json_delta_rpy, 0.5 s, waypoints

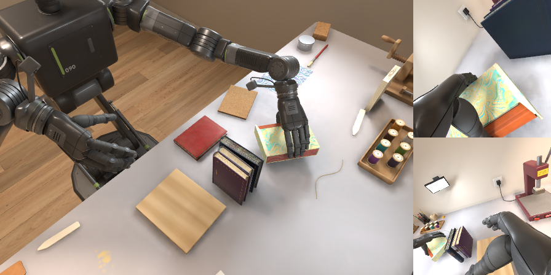R 543 -132 1121, 23 80 -56, 96 -29 -3, 96, tips 15 -12 123, 21 106 124, 4 106 125, -13 107 122, -28 104 102. L 739 288 879, 15 1 -99, -77 63 -12, 96, tips 15 20 119, 21 -117 117, 4 -114 120, -13 -115 117, -28 -108 99. Camera 936 -276 1608, -42 44 -80, 73 69 0

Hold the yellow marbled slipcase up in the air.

{"right": {"position": {"x": 2.1, "y": 7.5, "z": 0.8}, "rotation": {"roll": -1.4, "pitch": -4.2, "yaw": 1.0}, "grip": 0.84, "thumb": {"thumb_x": 0.2, "thumb_y": 10.7, "thumb_z": 1.5}, "index": {"index_x": -0.1, "index_y": -10.1, "index_z": 1.7}, "middle": {"middle_x": 0.0, "middle_y": -13.8, "middle_z": 0.0}, "ring": {"ring_x": 0.1, "ring_y": -14.1, "ring_z": 0.1}, "little": {"little_x": 1.0, "little_y": -9.8, "little_z": 5.1}}, "left": {"position": {"x": -2.6, "y": -2.8, "z": 23.4}, "rotation": {"roll": -0.7, "pitch": -0.6, "yaw": 0.5}, "thumb": {"thumb_x": -1.9, "thumb_y": -33.0, "thumb_z": 6.0}, "index": {"index_x": -0.6, "index_y": 20.5, "index_z": 6.3}, "middle": {"middle_x": 0.7, "middle_y": 12.8, "middle_z": 2.0}, "ring": {"ring_x": 0.1, "ring_y": 7.1, "ring_z": 2.7}, "little": {"little_x": 0.0, "little_y": -0.9, "little_z": 0.1}}}
